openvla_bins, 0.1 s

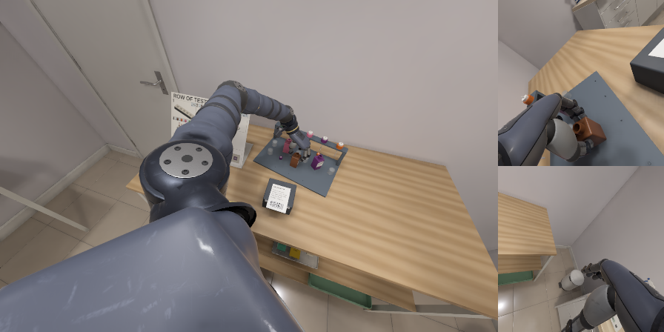R 469 379 -51, 0 63 77, 89 -36 29, 96, tips 15 -12 123, 21 106 124, 4 106 125, -13 107 122, -28 104 102. L 234 -45 829, 1 63 77, -85 -41 34, 34, tips 15 -20 125, 24 -69 126, 6 -69 126, -10 -41 66, -21 -40 59. Base. Head 63 51. Camera 686, 0 -63 -77

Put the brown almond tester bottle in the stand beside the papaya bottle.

128 128 128 128 128 128 255 128 128 128 128 128 128 128 128 128 128 128 128 128 128 128 128 128 128 128 128 128 42 129 119 124 127 132 126 128 132 126 128 128 128 128 128 128 128 128 128 128 128
